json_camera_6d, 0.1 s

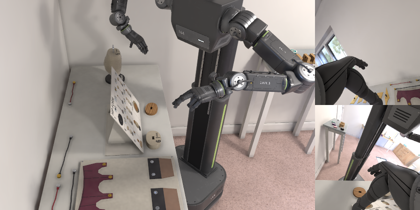R -104 -312 1688, 6 65 76, 90 29 -32, 81, tips 13 -11 103, 18 89 104, 3 90 106, -11 91 102, -23 88 86. L 95 6 1090, -63 68 38, 65 19 74, 81, tips 13 10 103, 20 -89 104, 5 -89 105, -8 -33 56, -18 -33 50. Base. Camera 1124, 4 -80 -60
{"right": {"position": [-0.104, -0.312, 1.688], "rotation": [0.433, -0.700, 0.568, 0.900, 0.293, -0.324], "gripper": 0.081, "thumb": [0.013, -0.011, 0.103], "index": [0.018, 0.089, 0.104], "middle": [0.003, 0.090, 0.106], "ring": [-0.011, 0.091, 0.102], "little": [-0.023, 0.088, 0.086]}, "left": {"position": [0.095, 0.006, 1.090], "rotation": [-0.430, -0.710, 0.557, 0.648, 0.187, 0.738], "gripper": 0.081, "thumb": [0.013, 0.010, 0.103], "index": [0.020, -0.089, 0.104], "middle": [0.005, -0.089, 0.105], "ring": [-0.008, -0.033, 0.056], "little": [-0.018, -0.033, 0.050]}, "base": [0.000, 0.000, 0.000]}

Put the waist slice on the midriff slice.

{"right": {"position": [-0.098, -0.271, 1.678], "rotation": [0.615, -0.610, 0.499, 0.784, 0.403, -0.472], "gripper": 0.081, "thumb": [0.013, -0.011, 0.103], "index": [0.018, 0.089, 0.104], "middle": [0.003, 0.090, 0.106], "ring": [-0.011, 0.090, 0.102], "little": [-0.024, 0.089, 0.085]}, "left": {"position": [0.095, 0.006, 1.090], "rotation": [-0.430, -0.711, 0.557, 0.648, 0.187, 0.739], "gripper": 0.081, "thumb": [0.013, 0.010, 0.104], "index": [0.020, -0.089, 0.104], "middle": [0.005, -0.089, 0.105], "ring": [-0.009, -0.033, 0.055], "little": [-0.017, -0.033, 0.050]}, "base": [0.000, 0.000, 0.000]}
